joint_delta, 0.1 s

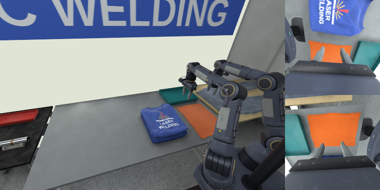R joints -39 37 -42 64 4 88 -88, 533 -158 1082, 0 0 -100, -100 -1 0, 54. L joints -53 50 -65 61 24 92 -89, 530 81 1084, 0 0 -100, 100 1 0, 53. Torso joints 470. Base. Camera -155 674 1614, 80 -28 -54, -31 -95 3

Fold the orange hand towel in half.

R521483498566491441476500 L482525519534511455519500 B500500500
